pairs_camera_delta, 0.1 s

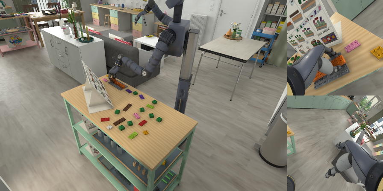R -32 -748 1820, -3 82 57, -92 -24 30, 96, tips 15 -12 123, 21 106 124, 4 106 125, -13 107 122, -28 104 102. L -300 -163 1718, -2 82 57, 70 -39 59, 26, tips 16 -27 124, 24 -68 125, 6 -68 125, -11 -42 56, -22 -42 51. Base. Camera 893, 3 -82 -57

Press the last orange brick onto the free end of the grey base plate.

R: position x=+0 y=+0 z=+1 | L: position x=+2 y=+2 z=-1 rotation rx=+0.0 ry=-1.0 rz=+0.5 grip=-15 thumb thumb_x=+3 thumb_y=-23 thumb_z=-7 index index_x=-2 index_y=+12 index_z=-3 middle middle_x=+0 middle_y=+11 middle_z=-4 ring ring_x=+0 ring_y=+0 ring_z=+0 little little_x=+0 little_y=+0 little_z=+0 | base forward=+0 left=+0 turn_left=+0.0
